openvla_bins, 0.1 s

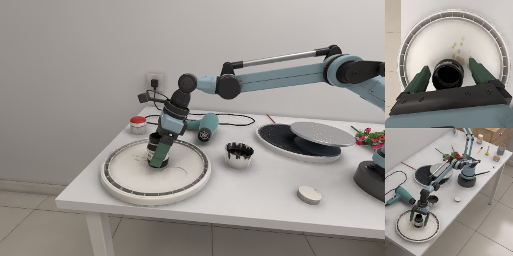R -104 68 544, -44 85 30, -18 -41 90, 94. Camera 1085, 6 -92 -40

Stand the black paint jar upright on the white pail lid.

135 116 124 128 128 128 254
